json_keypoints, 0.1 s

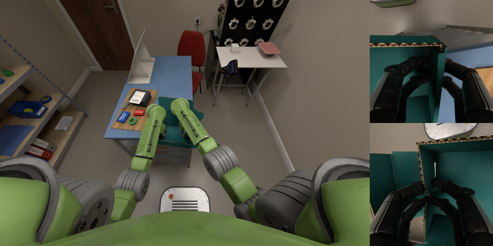R 451 -40 878, -14 -25 -96, 14 95 -27, 0, tips 17 -7 146, 18 6 145, -18 4 144, -18 -9 146. L 470 174 861, 6 14 -99, 15 98 15, 3, tips 19 10 145, 18 -9 143, -18 -9 142, -18 10 144. Base. Head 0 57. Camera 99 1 1575, 54 0 -84, 0 -100 0
{"right": {"points": [468.7, -9.3, 992.5, 450.0, -49.1, 880.4, 452.8, -30.1, 874.9], "thumb": [17.5, -7.1, 145.9], "index": [18.4, 6.3, 145.0], "middle": [-18.4, 4.2, 144.2], "ring": [-18.4, -8.9, 146.4]}, "left": {"points": [463.1, 157.4, 979.8, 472.2, 185.2, 862.8, 468.7, 162.8, 859.5], "thumb": [18.6, 9.7, 145.2], "index": [18.4, -9.3, 143.5], "middle": [-18.4, -8.8, 141.8], "ring": [-18.4, 9.8, 144.5]}, "base": [0.0, 0.0, 0.000], "head": [0.002, 0.998]}

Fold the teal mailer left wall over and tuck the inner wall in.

{"right": {"points": [468.2, -10.9, 984.9, 448.4, -51.0, 873.1, 451.2, -32.0, 867.6], "thumb": [18.1, 6.0, 139.4], "index": [18.4, -10.5, 136.4], "middle": [-18.4, -11.6, 137.0], "ring": [-18.4, 11.9, 137.0]}, "left": {"points": [466.2, 151.3, 970.6, 471.0, 183.7, 854.7, 467.8, 164.3, 850.9], "thumb": [18.6, -3.3, 138.2], "index": [18.4, 5.7, 137.5], "middle": [-18.4, -0.8, 141.8], "ring": [-18.4, -9.2, 135.5]}, "base": [0.0, -0.2, 0.000]}
